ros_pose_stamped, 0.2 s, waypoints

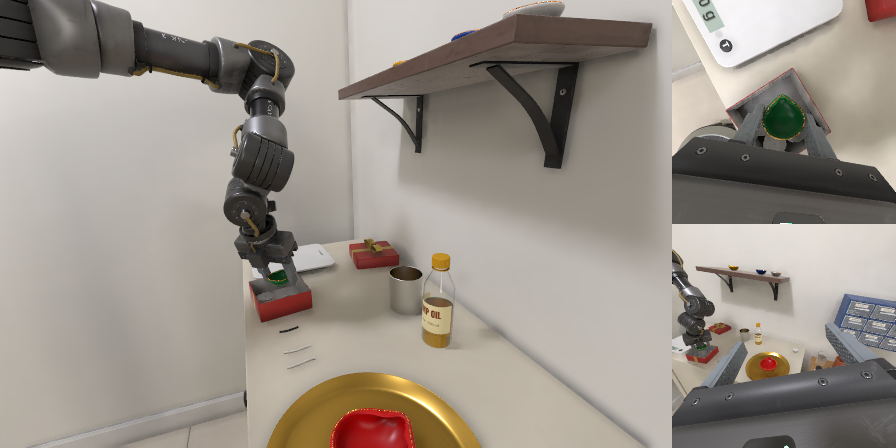R 441 -10 416, 48 87 -7, 84 -43 33, 110. L 247 545 60, -6 39 -92, 99 15 0, 53. Camera 652 75 365, -46 84 -30, 88 47 -5
right_pose: {position: {x: 0.4414, y: -0.0097, z: 0.4156}, orientation: {x: -0.558, y: -0.473, z: -0.637, w: 0.244}}
right_gripper: {position: 0.1100}
left_pose: {position: {x: 0.2470, y: 0.5446, z: 0.0603}, orientation: {x: -0.637, y: -0.744, z: -0.129, w: 0.154}}
left_gripper: {position: 0.0527}

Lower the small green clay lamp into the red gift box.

right_pose: {position: {x: 0.4414, y: -0.0095, z: 0.4158}, orientation: {x: -0.558, y: -0.473, z: -0.637, w: 0.244}}
left_pose: {position: {x: 0.2445, y: 0.5538, z: 0.0381}, orientation: {x: -0.639, y: -0.743, z: -0.130, w: 0.152}}
left_gripper: {position: 0.0471}
